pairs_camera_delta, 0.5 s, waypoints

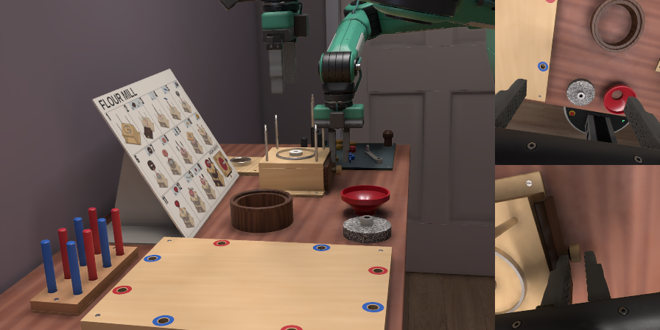R 216 -19 1483, 6 96 26, 97 1 -25, 17. L 65 -148 1119, 6 96 26, 24 -27 93, 110. Base. Camera 1253, -6 -96 -26

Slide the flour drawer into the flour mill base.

R: position x=+4 y=-7 z=-2 rotation rx=+0.1 ry=+0.0 rz=+0.2 grip=+1 | L: position x=+0 y=+0 z=+0 | base forward=+0 left=+0 turn_left=+0.0
